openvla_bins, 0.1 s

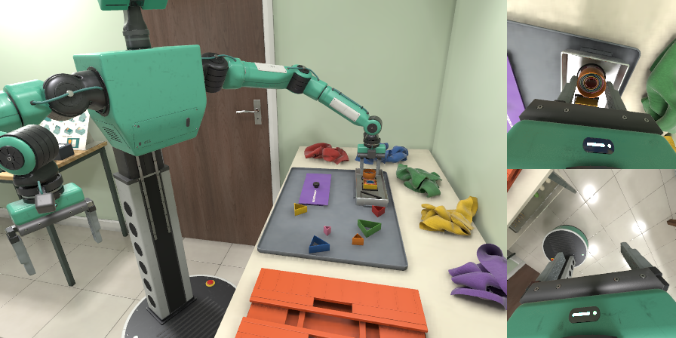R -364 158 610, 7 92 39, -68 33 -65, 110. L 513 11 1397, 7 92 38, 96 4 -27, 54. Base. Camera 640, -7 -92 -39

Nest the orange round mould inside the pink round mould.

128 128 128 128 128 128 255 128 130 129 128 128 128 122 128 128 128
